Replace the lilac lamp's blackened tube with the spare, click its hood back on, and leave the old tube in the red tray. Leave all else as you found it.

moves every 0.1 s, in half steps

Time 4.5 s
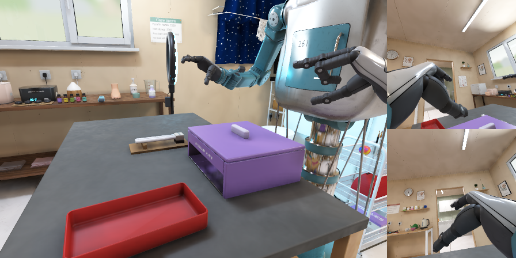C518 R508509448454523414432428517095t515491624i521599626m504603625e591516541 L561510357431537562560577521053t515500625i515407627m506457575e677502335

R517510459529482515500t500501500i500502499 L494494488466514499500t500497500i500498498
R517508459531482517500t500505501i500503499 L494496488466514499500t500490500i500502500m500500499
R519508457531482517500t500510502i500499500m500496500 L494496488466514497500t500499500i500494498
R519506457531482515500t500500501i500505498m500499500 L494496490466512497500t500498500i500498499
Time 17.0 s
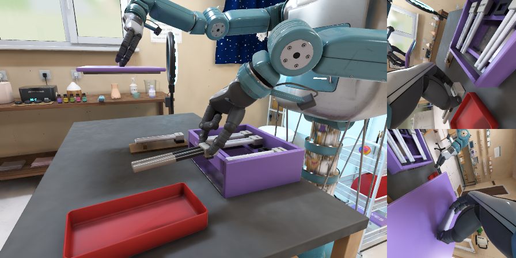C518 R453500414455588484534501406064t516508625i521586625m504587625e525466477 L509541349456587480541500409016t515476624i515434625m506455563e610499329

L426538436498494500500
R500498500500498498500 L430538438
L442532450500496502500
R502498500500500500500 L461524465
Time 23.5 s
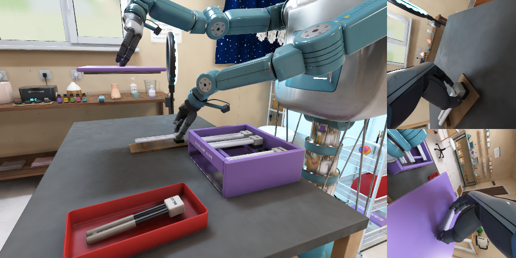C518 R453500414455588484535501406064t516508625i521586625m504587625e525465476 L491561431459590485535501406017t515476624i515431625m507457574e575494380

Lt500501500i500499500
Lt501496499i501504499m500500499
Lt501491498i501509498m500500497
Lt501488497i502513497
Lm500500497
Lt500488497m500500497
L502496500m500500497
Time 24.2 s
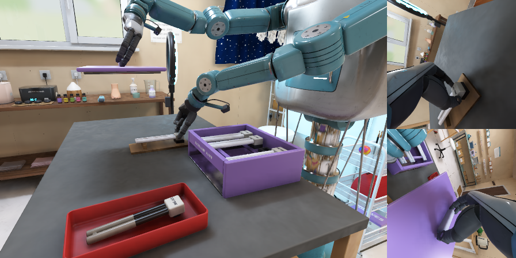C518 R453500414455588484535501406064t516508625i521586625m504587625e525465476 L491561431459590485535501406015t515474624i516433625m507456570e575494380

L502488500m500500497
L504472498t502489498m500500497
L512456492
L533446477m500500497
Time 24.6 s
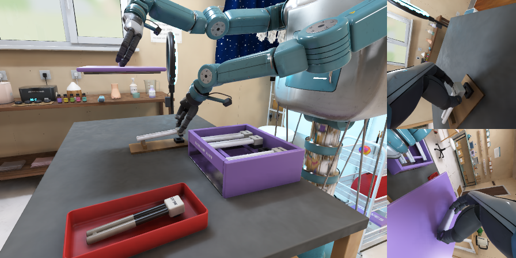C518 R453500414455588484535500406064t516508625i521586625m504587625e525465476 L493554430459590485535500406015t516474624i516433625m507456566e575493375

L553440462
L568442450498500502500
L576446443m500499498
L580454443500500502500e555514408
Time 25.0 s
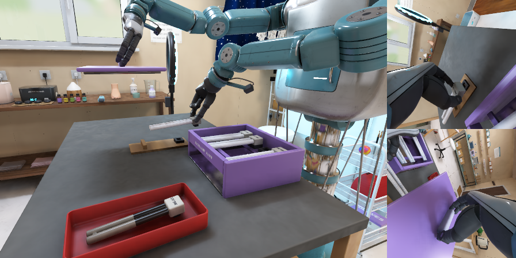C518 R453500414455588484535500406064t516508625i521586625m504587625e525466476 L508542419457589484535500406015t516474624i516433625m507456564e581491353

L582462441e569532424
Rt502534494i501476497m500488499 L584474439e580542435
L584486437498500502500e582534439
L584496439e582522439
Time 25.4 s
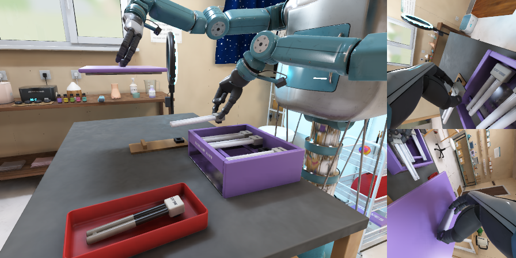C518 R453500414455588484535500406062t516508625i524587625m503584625e525466476 L525537407456588484535501406015t516474624i516433625m507455563e597498339

L584500439498502502500e588518445
Rt504534494i497475497m500496499 L584502439e594510447
Ri496474497m500499500 L584502439498500502500e592494445
L580500441e588478445
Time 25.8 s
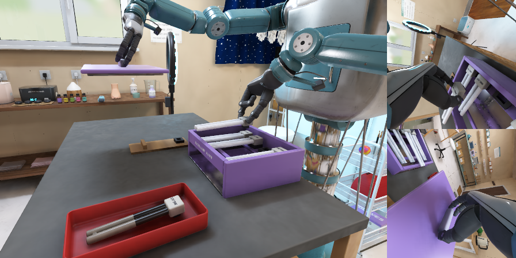C518 R453500414455588484535500406059t515510625i524588625m502579625e525466476 L543537394454587484534501406015t516474624i516433625m507455563e616500327

L574502445500500502500e584470451
L557500458
L537500475
Rt505533493i497472496m501498499 L518500487
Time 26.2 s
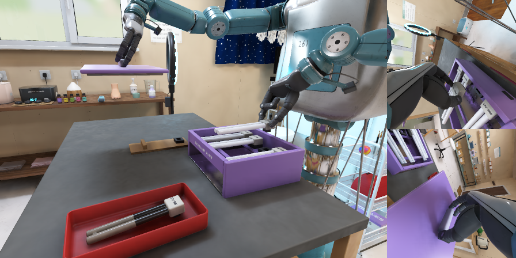C518 R453500414455588484535501406059t515510625i524588625m502580625e525466476 L553537387453587484534501406015t516474624i516433625m507455563e630494319

L506502496
hold
hold
hold
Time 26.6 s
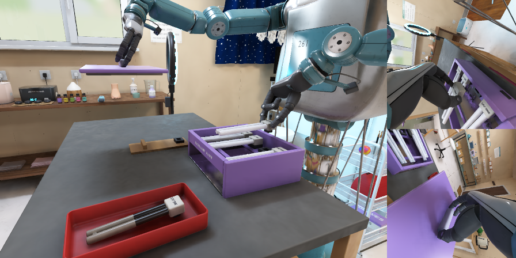C518 R453500414455588484535501406059t517511625i524589625m502580625e525466476 L554538387454587484534501406015t516474624i516433625m507455563e631494319

L502512500498502502500
L504526498
L504538498498502502500
L502544498498502504500e519526515
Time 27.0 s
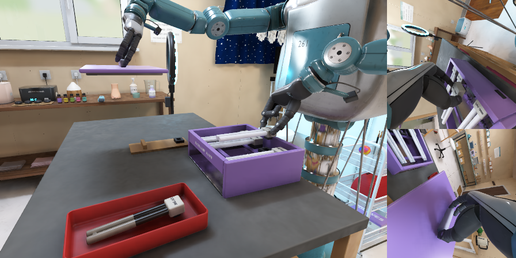C518 R453500414455588484535501406059t517511625i524589625m502580625e525466476 L554543386452586484533500406015t516474624i516433625m507455563e633496319

L502544498e519526515
L502540498
L500530500
Rt504532494i496470496m502498500 L500520502
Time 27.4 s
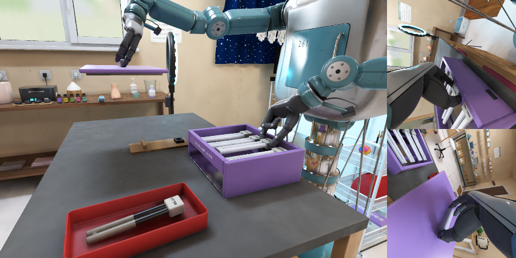C518 R453500414455588484535501406059t517511625i524589625m502580625e525466476 L554551386451586483532500405015t516474624i516432625m507455563e636500322

L500512502
L500510500
hold
hold
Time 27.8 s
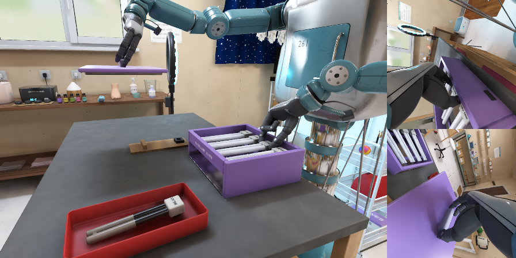C518 R453500414455588484535501406059t517510625i523589625m502580625e525466476 L554553386451586483533500405015t516474624i516433625m507455563e636501323

hold
Lt500494499i500506499
L502498500t501500500i500501500
L502494500t500501500i500499500
L500492498t500502500i500499500
L500488498
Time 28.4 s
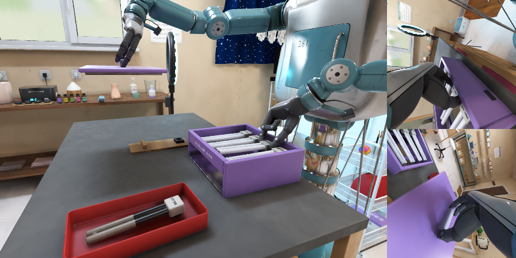C518 R453500414455588484535501406059t517510625i523589625m502580625e525466476 L554552386451586483533500405018t516476624i516431625m507455563e636500322

L500480500
L500462502
L500448502m500501503
L500448500i500499500m500500506
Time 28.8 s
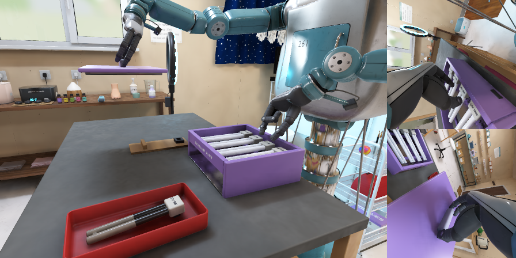C518 R453500414455588484535501406059t517510625i523589625m502580625e525466476 L554545386451586483533500405019t515477624i515431625m507456564e635499321

L500458500t500501500m500500506e488480488
Rt502532494m503497500 L500478500m500500506e490486492
Li500499500m500500505e496494498
Lm500501504
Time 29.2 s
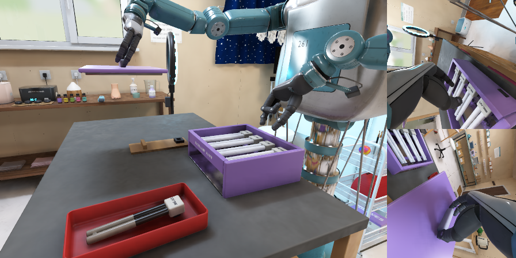C518 R453500414455588484535501406059t517510625i523589625m503580625e525466476 L554539386451586483533500405019t515477624i515429625m507456571e634496320

L500500500m500500502
Lm500500502
R508502498 L500494492t500506500i500494500
R522508493 L499486482t500509500i500491500
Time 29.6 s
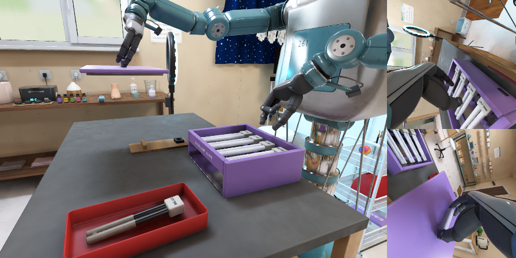C518 R454500414455588484535501406059t517510625i523589625m503580625e525466477 L554538385451586483532500405024t515480624i515426625m507456574e634495319

R544516487 L501472462t500505500i500495500
R571526476e510574548 L502456438500500498500t500508500i500493500
R591536469 L501442420t500507500i500494500
R601538465498500498500 L501436412502498498500
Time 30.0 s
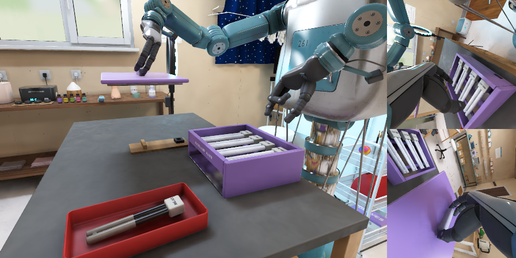C518 R469506409455588484534501406059t517510625i523589625m503580625e526481486 L555528372452586483533500405037t515489624i515417625m507456574e639484313

R603538465 L501434408t500503500
R603538465500500498500 L501434408500498498500
R603536465500500498500 L501436410500498496500
R603536465 L501438412
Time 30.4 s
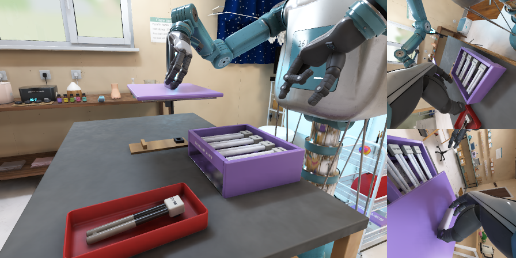C518 R491514402456588484533500406059t517510625i523589625m503580625e532493490 L555515352454587483534500406039t515491624i515416625m507456574e648470310

R601538465498500498500 L502446426
R601538465 L502462448
R601538465500500498500 L501478472
R601538467 L500492488
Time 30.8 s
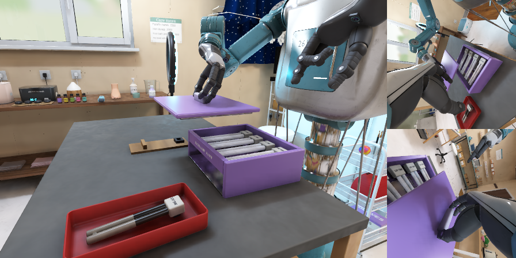C518 R512523394456589484533499406059t517510625i523589625m503580625e538503489 L555507343454587483534500406039t515491624i515416625m507456574e652465309

R601538467500500498500
R601538467
R589540469
R569540476
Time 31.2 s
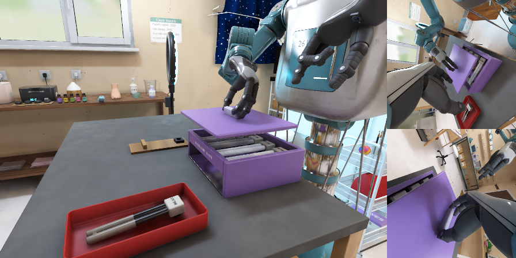C518 R532531388457589484533499405059t517510625i523589625m503580625e546510485 L555508343454587483534500406039t515491624i515416625m507456574e652465309

R544536485500500498500
R520526493
R504516500
hold
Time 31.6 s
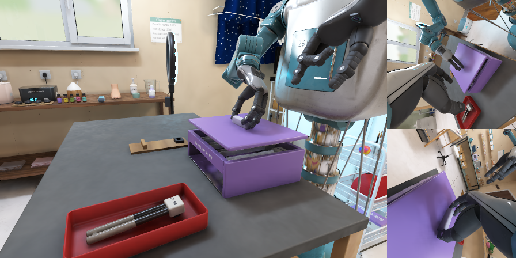C518 R536536387457589484533499405059t517510625i523589625m503580625e550514484 L555508343454587483534500406039t515491624i515416625m507456574e652465309

R500502500
hold
hold
hold
R500508500498502500500
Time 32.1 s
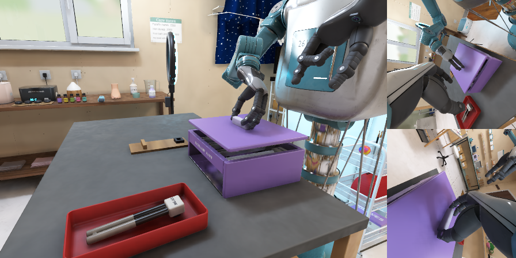C518 R536537387457589484533499405059t517510625i523589625m503580625e550514484 L555508343454587483534500406039t515491624i515416625m507456574e652465309

R500520500t502532494i496470496m503497499
R500524502
R498522502500500502500
R500522500
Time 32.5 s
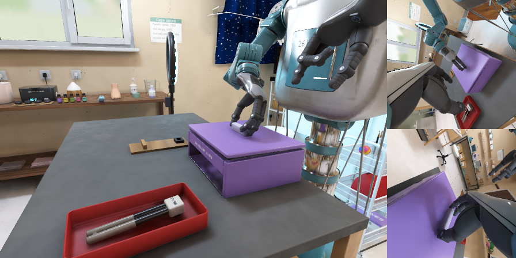C518 R536542387457589484532499405059t517510625i522589625m503580625e551515485 L555508343454587483534500406039t515491624i515416625m507456574e652465309

R500522500
R502524500
R502534500
R500534500t502532494i499474497m502496499
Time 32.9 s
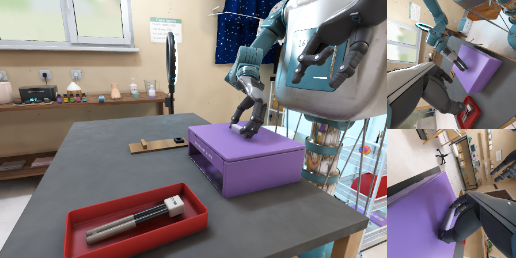C518 R536543386456588483531497405059t515510624i521588625m502579624e552516486 L556507343454587483534500406039t515491624i515416625m507456574e652465309

R500530502
R500516502
R500504502
R500494500
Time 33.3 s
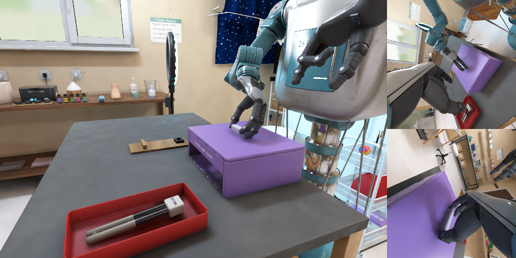C518 R536543387457589484531498405059t515510624i523588625m502579624e552516486 L555508343454587483534500406039t515491624i515416625m507456574e652465309

R500488500
R502488500
hold
Rt500532494i497473497m501496499
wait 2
R502494500t500516499i498486500m501498500 Lt500505500i500495500
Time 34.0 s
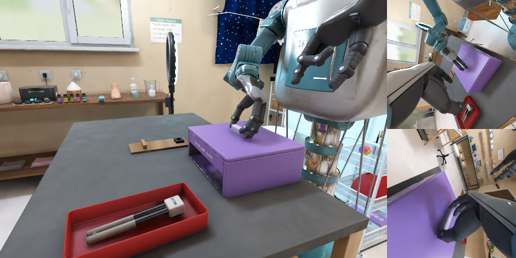C518 R535542387457589484531499405059t517510625i524589625m503579624e552516485 L555508343454587483534500406040t515491624i515416625m507456574e652465309

R502496500t501500500i500499500m501500500 Lt500510500i500489500
Rt500499500i500501500m500501500 Lt500513500i500486500
R502492500t500499500i500502500m500502500 Lt500510500
R502490502t499499500i500502500m500503500
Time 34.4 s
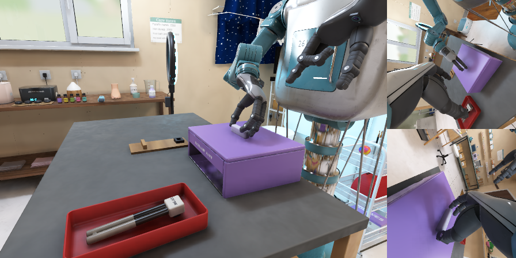C518 R536541386457589484532498405064t517507625i524591625m503581625e551515485 L555508343454587483534500406060t515504624i515401625m507456574e652465309

R502488502t499499500i500502500m500503500
R502478502t499492499i499507500m500510500
R504462502t499495499i498504500m501507500
R508440504t499492500i498508500m501511501
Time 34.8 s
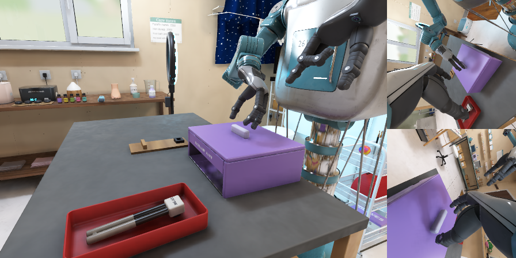C518 R536535387457589484532498405076t516502624i523596625m503589625e550514485 L555508343454587483534500406061t515505624i515401625m507456574e652465309

R512426506t499498500i498503500m501505500
R516422505t499493500i499507499m500509500
R516426505t499497500i499503500m500505500
R512442504t500494500i500505499m500507500
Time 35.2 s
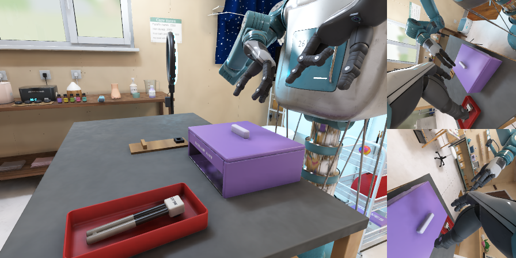C518 R539519388457589484532498405090t515496624i521603625m504598625e546510481 L555508343454587483534500406061t515505624i515401625m507456574e652465309

R506464502i500501500
R502484502i500499500
R502494500i500497501
Ri500497501
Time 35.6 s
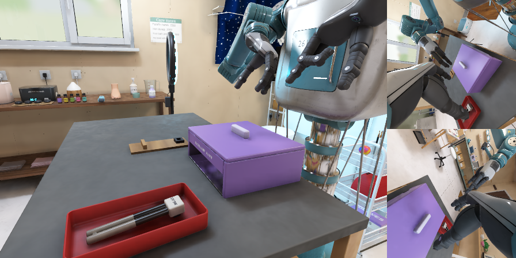C518 R540515388457589484532498405094t515493624i521603625m504601625e545508479 L555508343454587483534500406061t515505624i515401625m507456574e652465309

R500500500
hold
hold
hold
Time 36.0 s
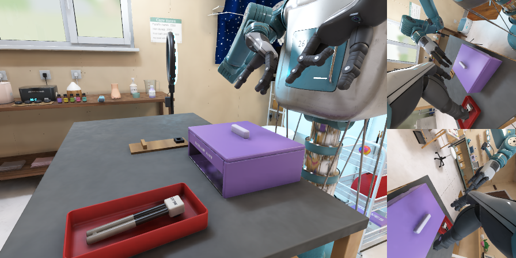C518 R540515388457589484532498405094t515492624i521601626m504601625e545508479 L555508343454587483534500406061t515505624i515401625m507456574e652465309

hold
hold
hold
hold
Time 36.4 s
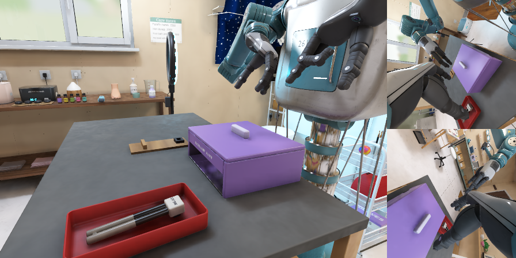C518 R540516388457589484532498405094t515492624i521601626m504601625e545508479 L555508343454587483534500406061t515505624i515401625m507456574e652465309

done
